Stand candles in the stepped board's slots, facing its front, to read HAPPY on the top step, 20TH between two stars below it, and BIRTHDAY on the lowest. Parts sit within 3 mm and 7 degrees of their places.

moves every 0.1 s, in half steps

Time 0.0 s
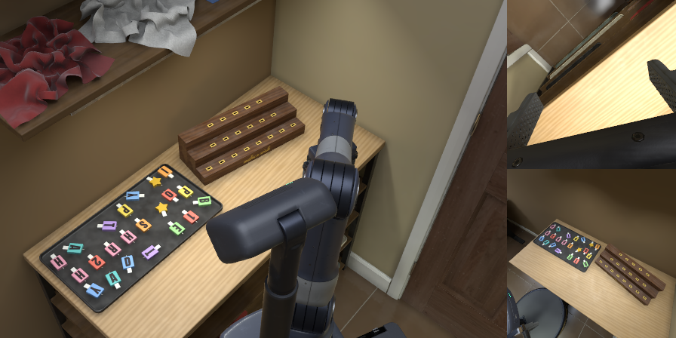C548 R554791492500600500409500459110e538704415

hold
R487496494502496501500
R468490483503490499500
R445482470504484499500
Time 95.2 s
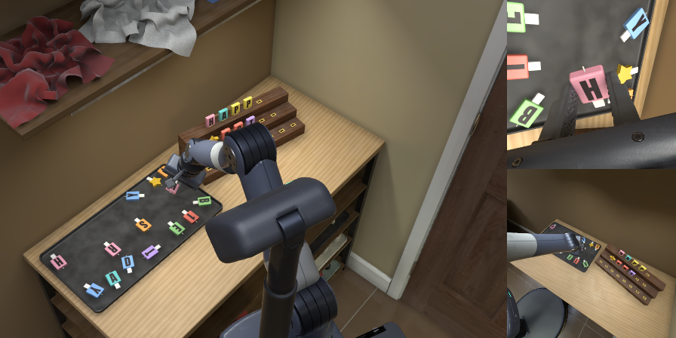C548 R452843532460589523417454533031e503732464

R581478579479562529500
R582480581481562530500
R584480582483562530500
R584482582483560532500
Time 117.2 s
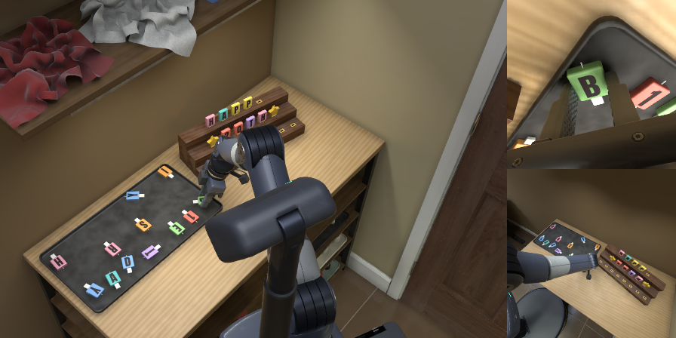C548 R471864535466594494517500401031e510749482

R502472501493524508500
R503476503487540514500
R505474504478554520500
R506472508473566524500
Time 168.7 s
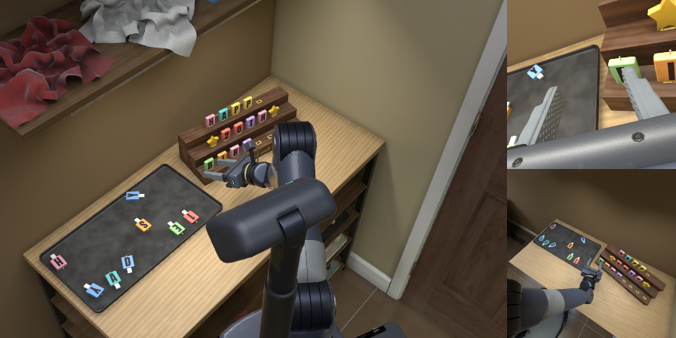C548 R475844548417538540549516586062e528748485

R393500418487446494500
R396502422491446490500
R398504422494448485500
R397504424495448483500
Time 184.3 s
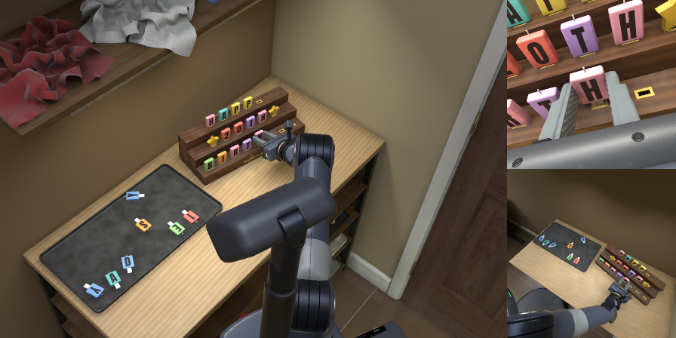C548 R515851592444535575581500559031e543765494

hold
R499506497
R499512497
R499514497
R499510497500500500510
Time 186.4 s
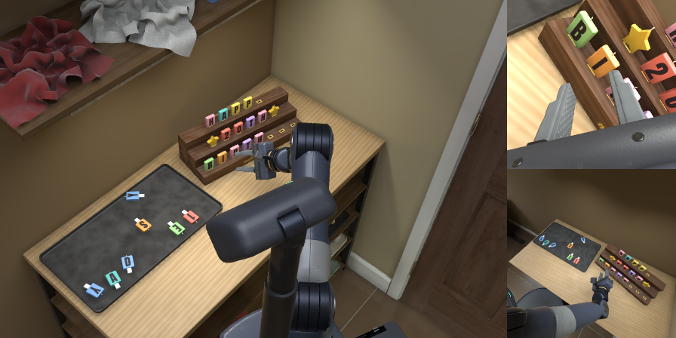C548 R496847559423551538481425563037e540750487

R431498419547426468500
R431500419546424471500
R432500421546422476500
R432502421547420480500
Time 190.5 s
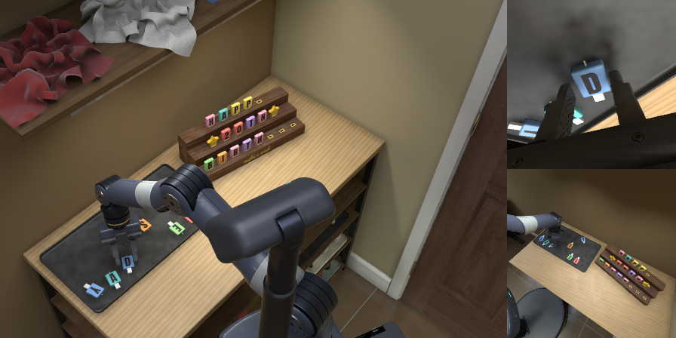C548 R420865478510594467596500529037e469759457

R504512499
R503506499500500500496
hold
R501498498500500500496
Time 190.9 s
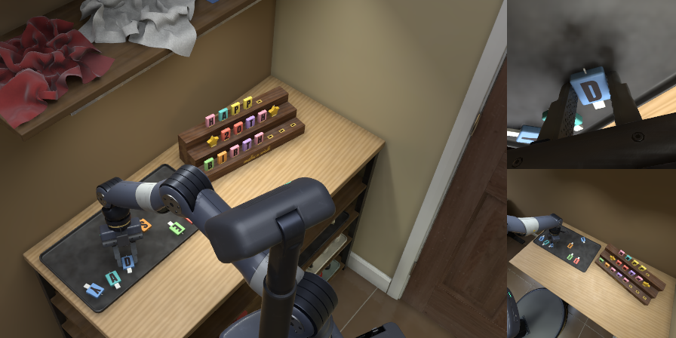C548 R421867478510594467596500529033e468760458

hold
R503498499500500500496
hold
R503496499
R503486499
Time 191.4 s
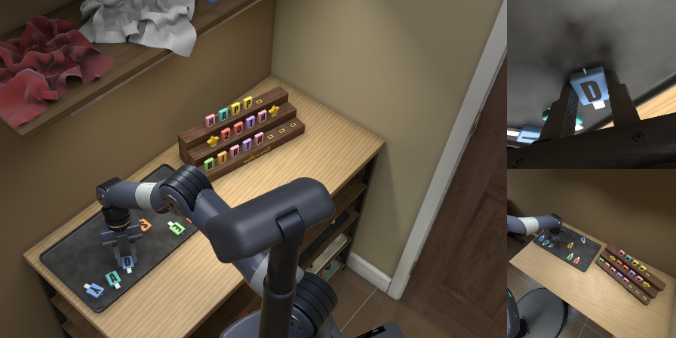C548 R420866478510594467596500529031e468760458

R502472501500502500500
R505466504500516500500
R512466508498534499500
R521464518494552498500
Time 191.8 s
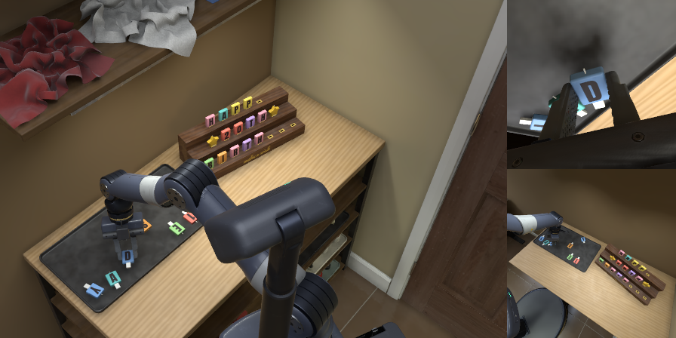C548 R422860480505593464599500512031e471755458

R533464528491568497500
R541466540487578494500
R549468547484582492500
R554472552482586492500
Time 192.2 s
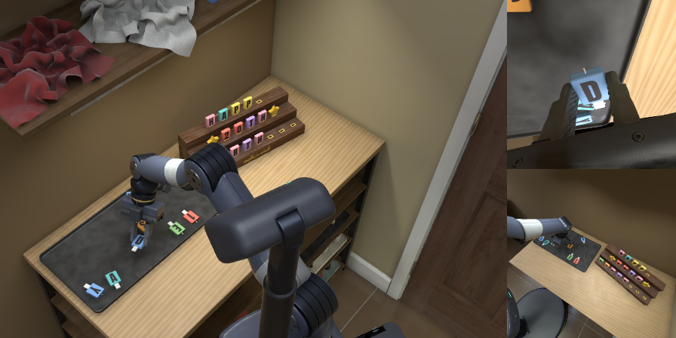C548 R431853489485589458589493454031e482748464

R557474556482586492500
R557478556480584491500
R558480558477582492500
R561482561475584491500
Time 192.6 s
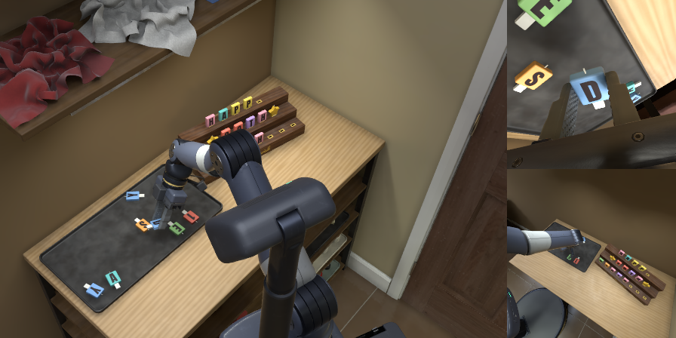C548 R443848502464584460543477413031e495743470

R561484561473584493500
R561486561472584495500
R565488563470584496500
R564486565467582497500
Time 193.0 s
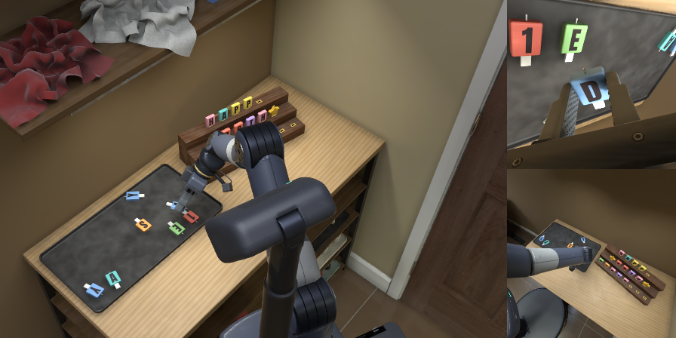C548 R457846515445578471483456412031e508740475

R566488567466582499500
R565490569466582501500
R566490567465580503500
R567490570462580506500
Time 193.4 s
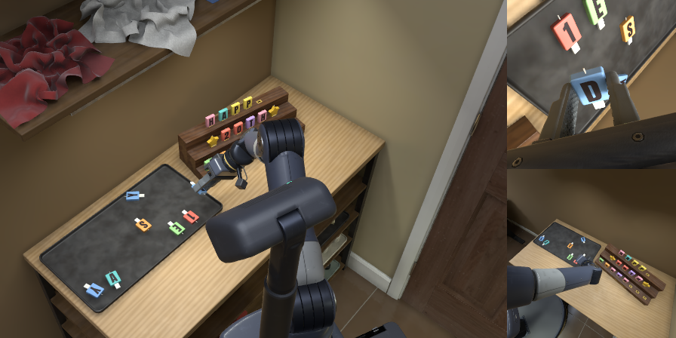C548 R471844530431572490440436452031e521740479

R568492572461580508500
R568494572462578512500
R568492572462576517500
R569494577460578518500
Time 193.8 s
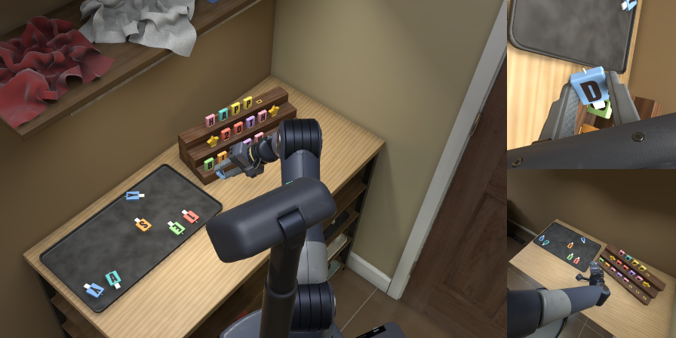C548 R486842547424564513437423512031e531742482

R570496579459576522500
R569496577459574526500
R569496577460572529500
R570498579461572533500
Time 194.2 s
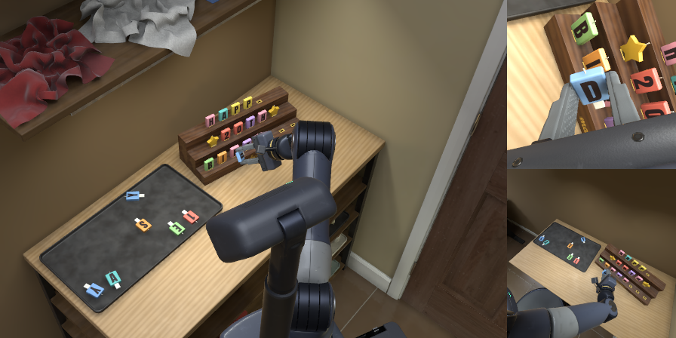C548 R501842564426556536474426562031e540746485

R569500581462570538500
R567500580463568540500
R564502579463566544500
R561504580463564551500
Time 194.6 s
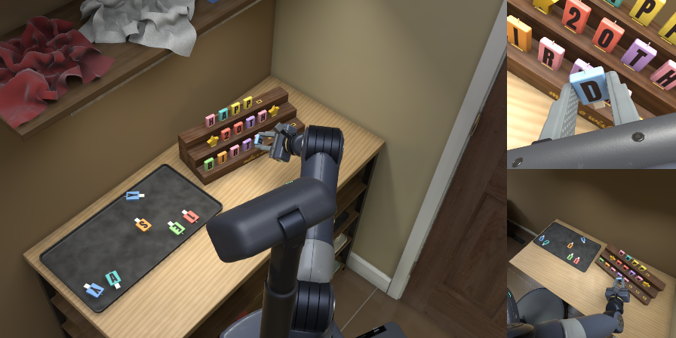C548 R516843582433547558533449580031e546754488

R557506579465560553500
R543508570470552551500
R531510557475544547500
R517510542480534540500
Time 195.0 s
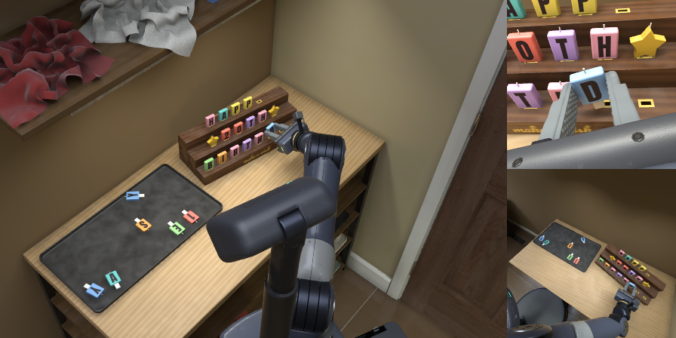C548 R525845596441537572573486567031e549764493

R507508530483524530500
R499504516489516519500
R498504506494508511500
hold
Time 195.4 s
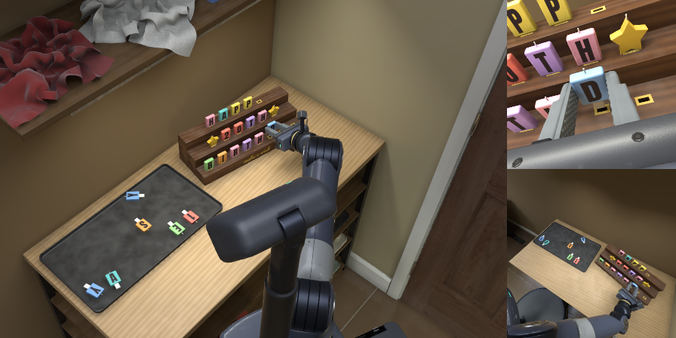C548 R526847600444535575580501560031e549769494

hold
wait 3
R497498497
hold
hold
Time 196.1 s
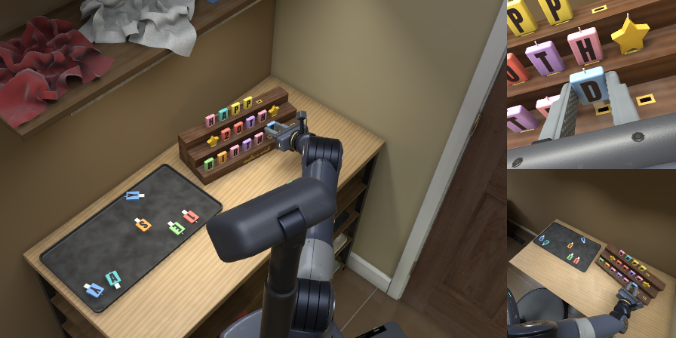C548 R525847600444535575580500560031e549769494

hold
R501500498500502500500
R502504501
R502506501502502501500
R503508499
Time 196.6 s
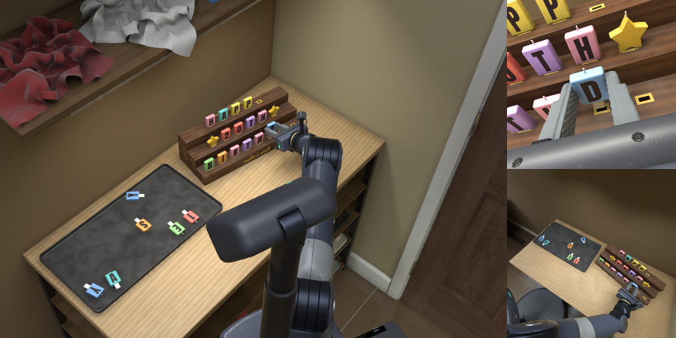C548 R526848600445535576581500559031e548770494

R501510498
R501510498
hold
hold
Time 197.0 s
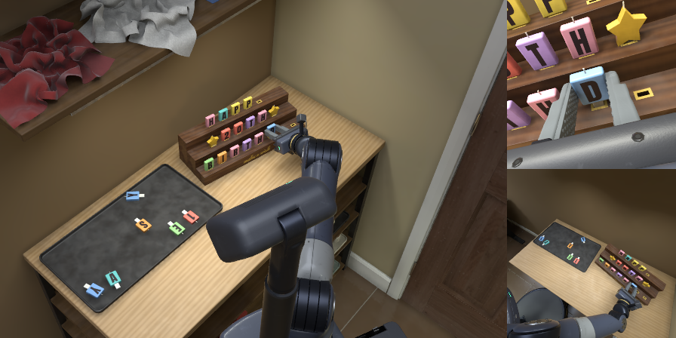C548 R526850600445534576581500559031e549771495

hold
R499506497
R499512497
R501514498
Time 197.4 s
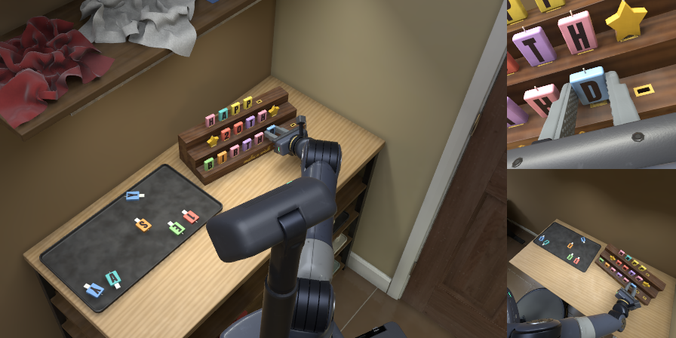C548 R525852600445534576581500559031e549772495

R501508498500500500510
R501502498500500500506
hold
hold
R501496496
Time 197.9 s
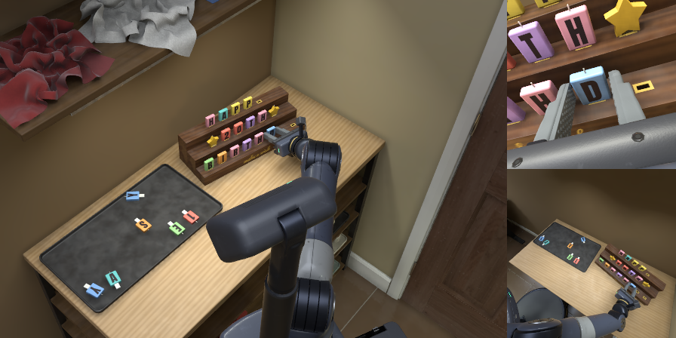C548 R526853600445535576581500559037e549774496

R508488488
R514482479501498498500
R509482475506490487500
R499486472515482474500
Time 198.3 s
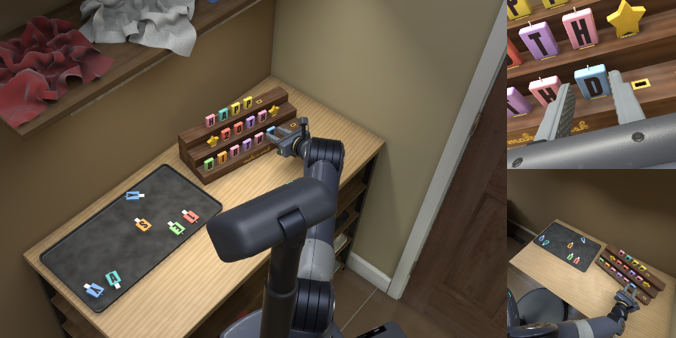C548 R527850596444535575579496561037e550769494

R485488459521470463500
R469486443525458453500
R455488429530450451500
R443492419532442450500
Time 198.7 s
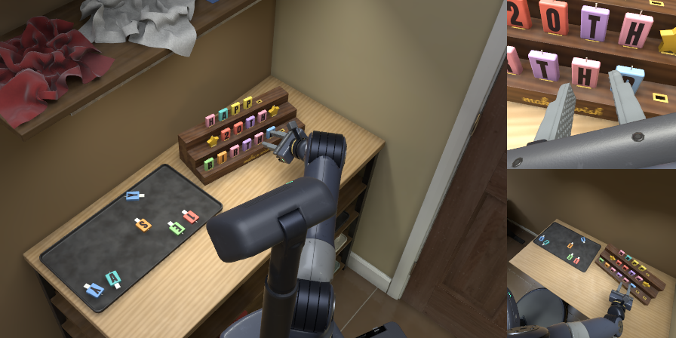C548 R521848585436542564552461576037e549761491

R436496415534436450500
R433496413535434455500
R428496409537432460500
R429496412538432464500
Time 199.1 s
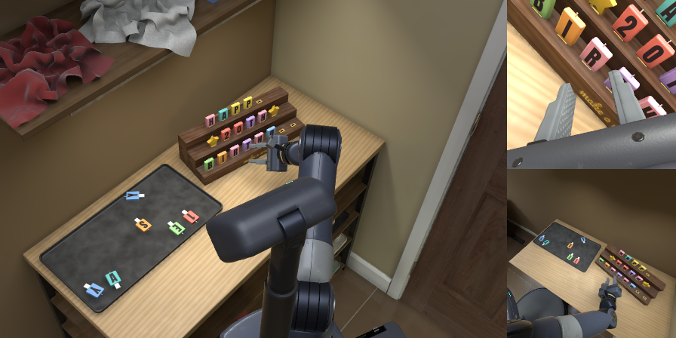C548 R507847567426552543495432573037e544752488

R427498411538428469500
R426500413540428471500
R426502415540426476500
R428502416539424480500
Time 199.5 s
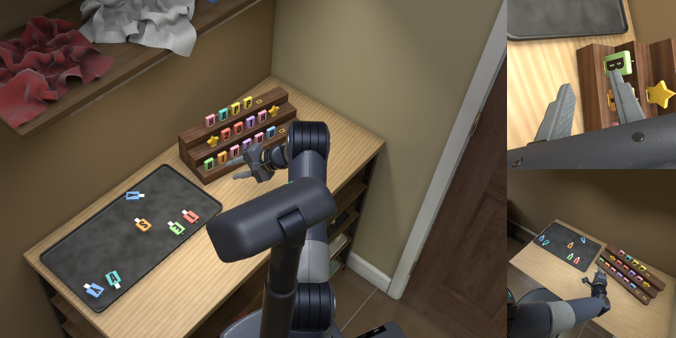C548 R490847549422560519448422535037e536746485

R429502416539424484500
R431502419538424488500
R432502421537424490500
R432502421539422492500
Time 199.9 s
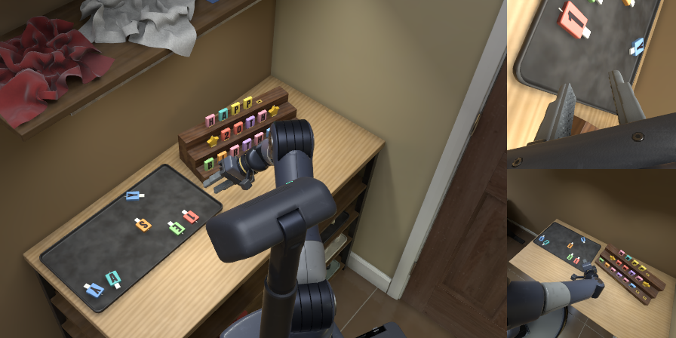C548 R475848532426567493436427477037e525744482

R432502421537420496500
R433502424536420500500
R434504427535420504500
R438504430532422505500
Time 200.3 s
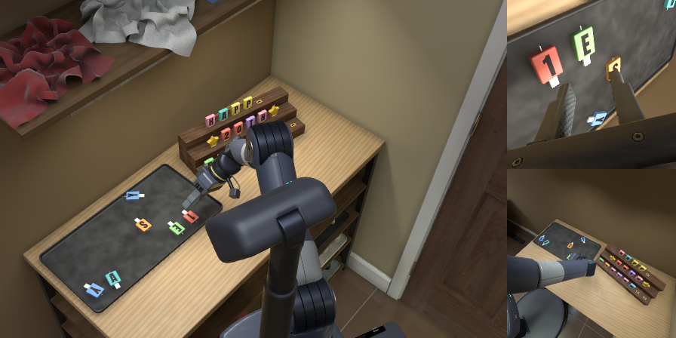C548 R460849515438573471466441426037e513743479

R438504430532420507500
R438504430532420507500
R439506430529420508500
R441506431528418512500
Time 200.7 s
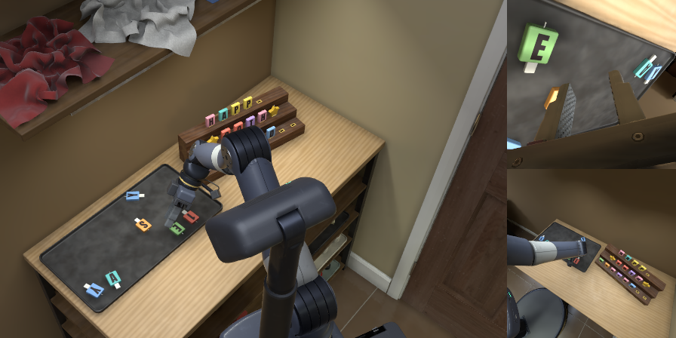C548 R446850501457579456520461410037e499744474

R443506434525418513500
R444506436523420512500
R443508438521420512500
R443508438521420514500
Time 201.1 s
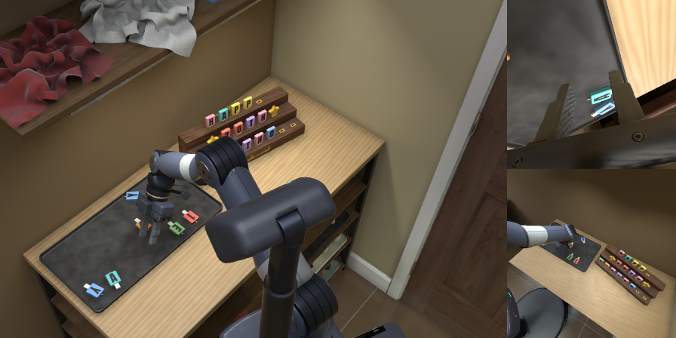C548 R433852487479585451573480435037e486747467

R447508439519420513500
R449510440518418515500
R448512442516418514500
R451514445515418512500
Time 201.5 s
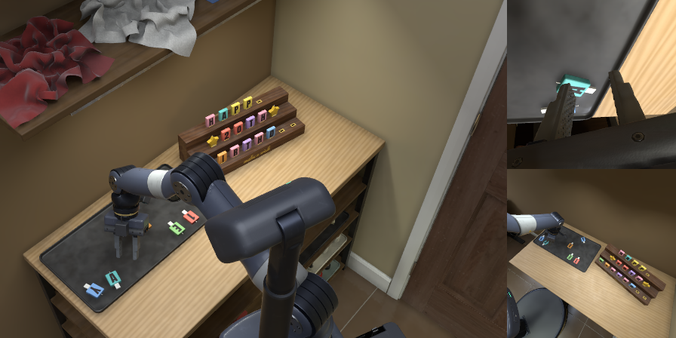C548 R421855474500590457599495489037e473751457

R459514454511424510500
R466516463508432507500
R478514473507444505500
R487514483505458504500
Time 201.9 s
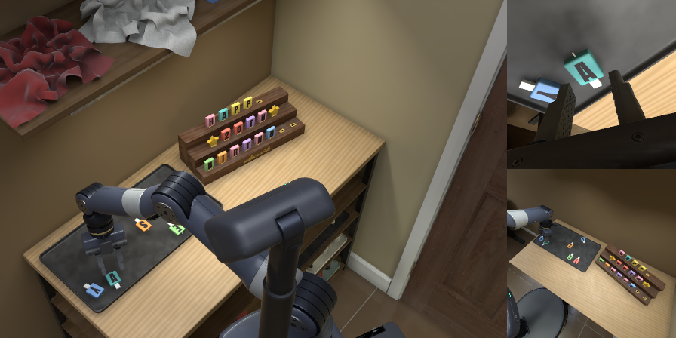C548 R413859466515593467592499539037e464757449

R495510490503472503500
R499506496502484501500
hold
hold
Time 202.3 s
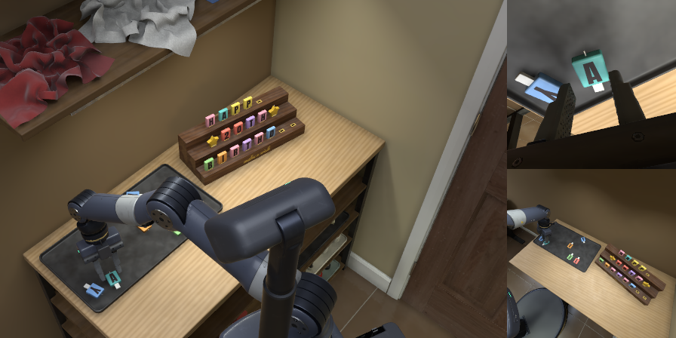C548 R412861465519594471585499553037e462759447

hold
hold
hold
R504498501
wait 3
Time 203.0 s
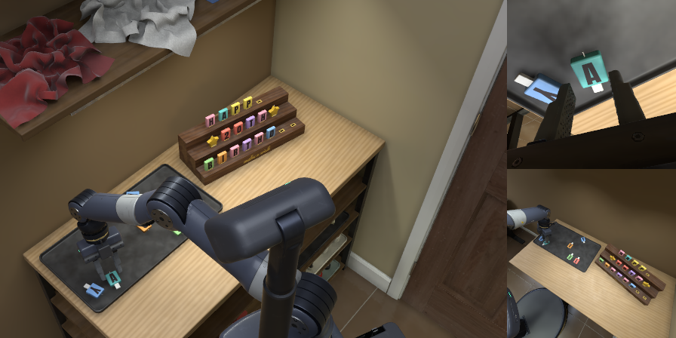C548 R412861465519594471585499552037e463758448

R504510499497498501500
R504520499
R504524501
R502520501
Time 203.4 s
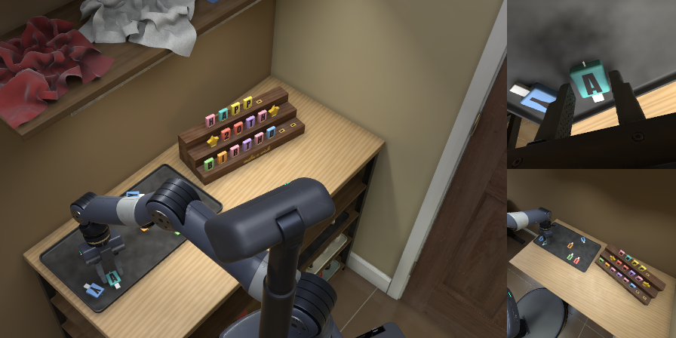C548 R412865465518594470585500553037e462761448

R502514501
R503504499500498500496
R503500499
R503498499500500500496
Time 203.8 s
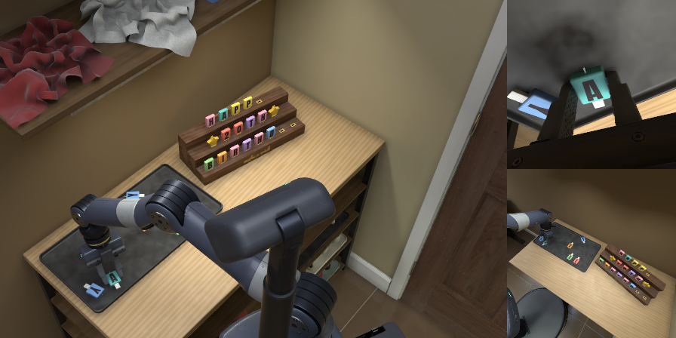C548 R412866465519594470584500554032e461762449

hold
R502496501501500503496
R502484501
R503472499500504500500
